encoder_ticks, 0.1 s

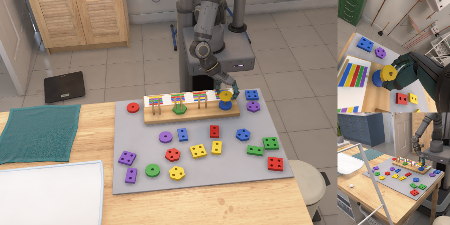R joints -23 13 -41 134 67 49 -128, 383 17 846, 1 0 -100, 51 86 1, 46, tips 13 10 104, 18 68 105, 3 68 105. Torso joints 492. Base. Camera 1427 -249 1813, -71 3 -70, 9 99 -5
1787,2200,1586,3569,2815,2610,592,46,13,10,104,18,68,105,3,68,105,492,0,0,2048

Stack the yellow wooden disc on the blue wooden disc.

1798,2263,1598,3572,2894,2616,513,31,14,23,102,18,58,104,3,65,104,492,0,0,2048
